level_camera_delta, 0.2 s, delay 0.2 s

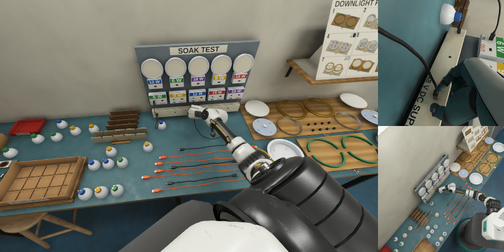R 29 659 665, -4 54 84, -100 0 -5, 12, tips 15 29 124, 16 68 125, 7 43 67, -10 42 59, -22 40 53. Base. Head -36 50. Camera 717, 0 77 64, 100 0 0

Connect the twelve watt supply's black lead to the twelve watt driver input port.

R503485476500501500502t500498500i499499500m499500507r500500504l500499503 B500500500
